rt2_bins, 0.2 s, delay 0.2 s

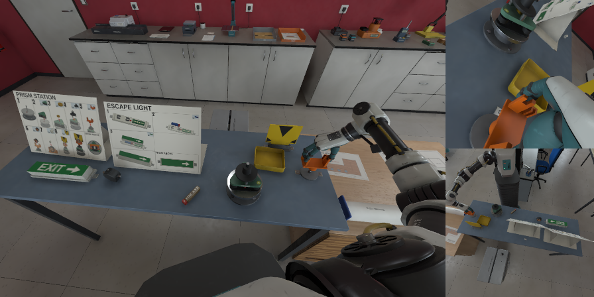R 372 -539 111, 0 -1 -100, 39 92 -1, 79, tips 15 0 126, 23 96 127, 6 93 125, -10 40 59, -21 39 54. Base. Camera 67 -30 674, 63 -19 -75, -30 -96 0

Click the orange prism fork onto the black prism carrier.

0 128 128 128 128 128 128 83 128 128 128 128 128 128 128 128 128 128 129 127 128 128 128 128 128 128
